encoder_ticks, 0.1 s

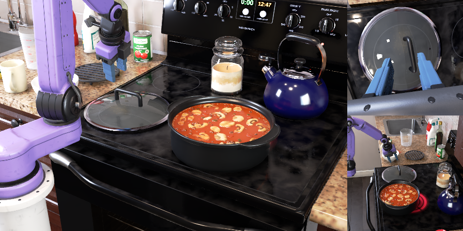R joints 12 -24 1 129 20 30 85, 449 79 146, 32 25 -92, 95 -1 32, 44. Camera -474 -714 619, 75 49 -46, 54 -84 -1
2185,1770,2060,3512,2275,2392,3018,44

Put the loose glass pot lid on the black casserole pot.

2173,1775,2080,3523,2259,2346,3026,44
